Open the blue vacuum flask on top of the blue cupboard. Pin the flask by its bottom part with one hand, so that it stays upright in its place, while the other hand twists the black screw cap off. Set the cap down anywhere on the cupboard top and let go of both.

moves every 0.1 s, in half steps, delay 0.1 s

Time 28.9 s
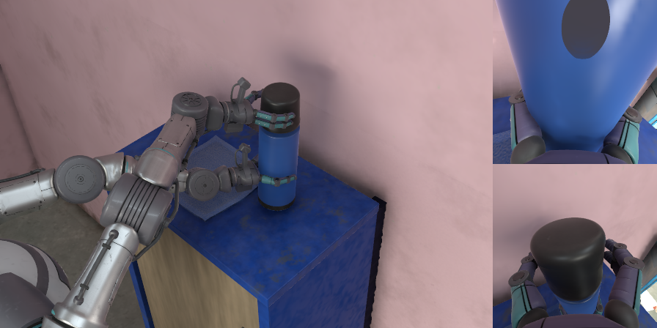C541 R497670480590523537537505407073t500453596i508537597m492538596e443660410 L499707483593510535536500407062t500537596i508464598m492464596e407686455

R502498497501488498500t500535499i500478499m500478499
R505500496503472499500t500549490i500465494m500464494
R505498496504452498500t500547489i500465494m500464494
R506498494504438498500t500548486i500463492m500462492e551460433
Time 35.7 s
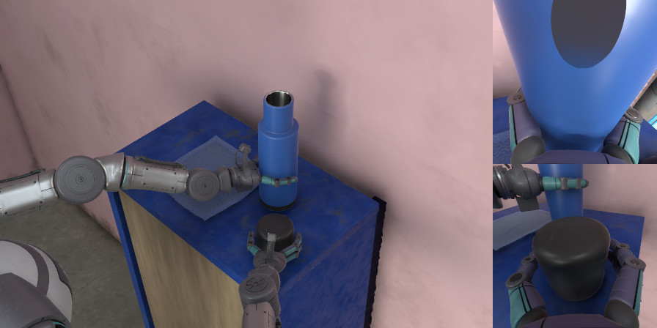C541 R493720448518522596598500481080t500452595i508544597m492544597e477696354 L499707483593510535536500407078t500545596i508456598m492457597e407686455

Rt500500501i500502500m500502500 Lt500503500i500493499m500497500
Rt500502501
Rt500503501m500498500 Lt500501500i500498500m500500501
R499498495t500499500i500503500m500502500 L497498498t500503499i500501500m500498500
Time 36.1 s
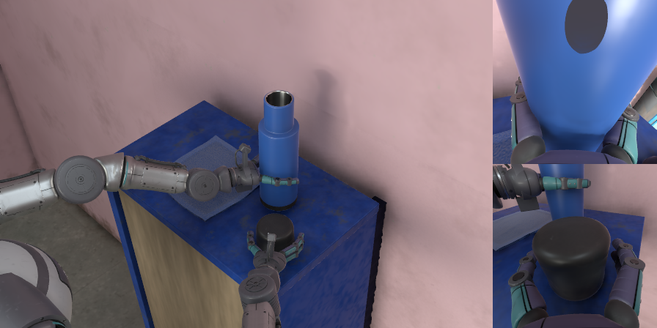C541 R493720448518522596598500481082t500453595i508546597m492546597e477696354 L499707483593510535536500407083t500549596i508446595m492453597e407686455

R496496486t500497500m500503500 L487498495i500503501
R493490473 L474494489t500501500i500504501
R490484457 L459490483t500499501i500503501
R489474440 L441480477
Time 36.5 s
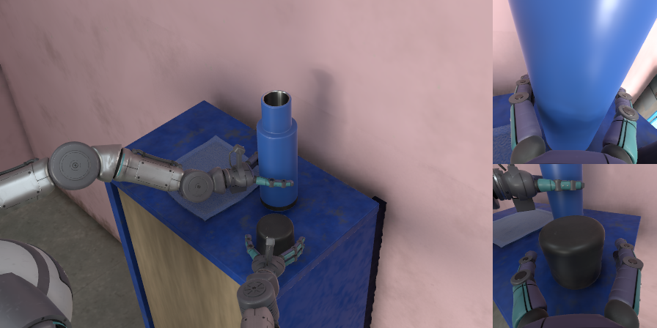C541 R492718442518522596598500481083t500450595i508549596m492549596e476694348 L493706480593510535536500407083t500551595i508450596m492451597e403677461

R485462426 L426470473
R485458426 L427466471
R486458436 L437468473
R490466454 L454474480
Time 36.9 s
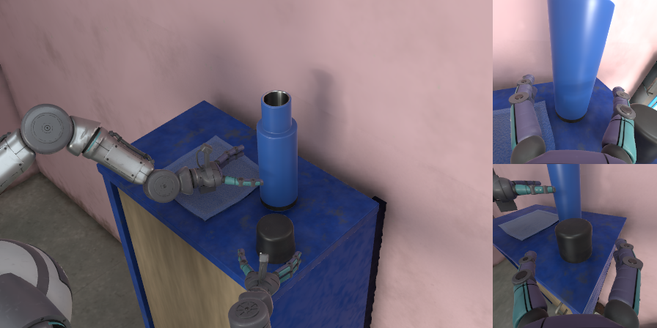C541 R489710427518522596598500481083t500450595i508549596m492549596e471687333 L478699475593510536536500407083t500550596i508451597m492451597e394662467

R494478471 L472482488
R497488485 L485490494
hold
R500498500
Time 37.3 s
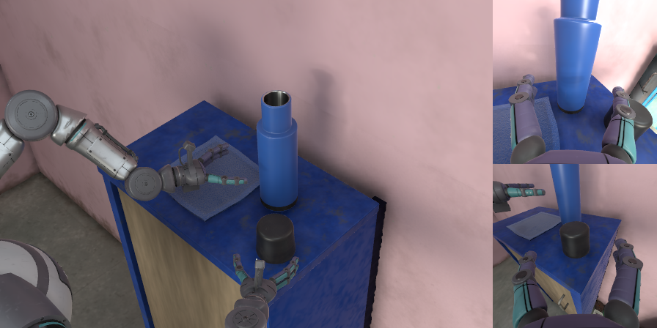C541 R488707423518521596598500481083t500450595i508549596m492549596e469685328 L474697473593510536536500407083t500550596i508451597m492451597e391659467

hold
hold
hold
hold
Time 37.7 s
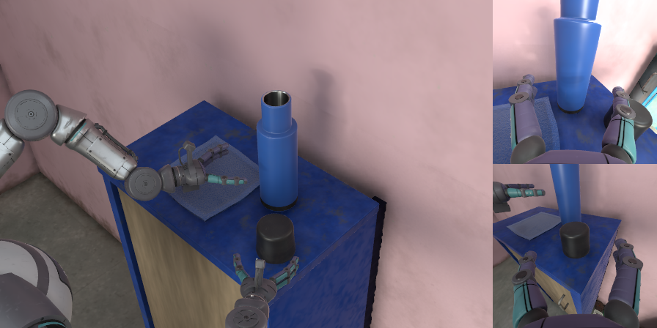C541 R488707423518522596598500481083t500450595i508549596m492549596e469685328 L474697473593510535536500407083t500550596i508451597m492451597e391659467

hold
hold
hold
hold
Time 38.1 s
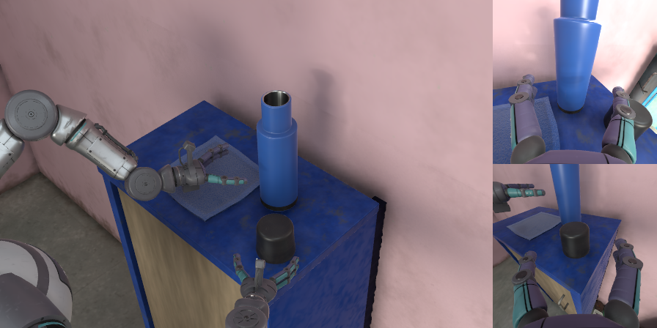C541 R488707423518522596598500481083t500450595i508549596m492549596e469685328 L474697473593510535536500407083t500550596i508451597m492451597e391659467

hold
hold
hold
hold
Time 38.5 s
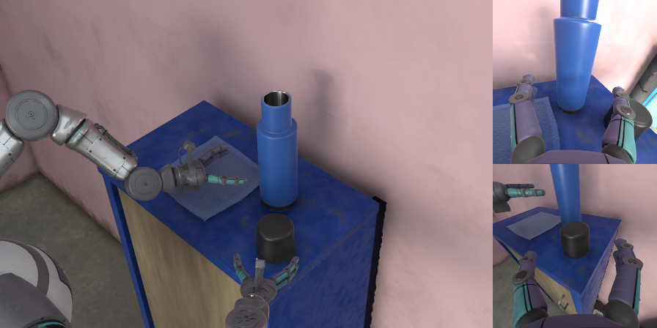C541 R488707423518522596598500481083t500450595i508549596m492549596e469685328 L474697473593510535536500407083t500550596i508451597m492451597e391659467

done
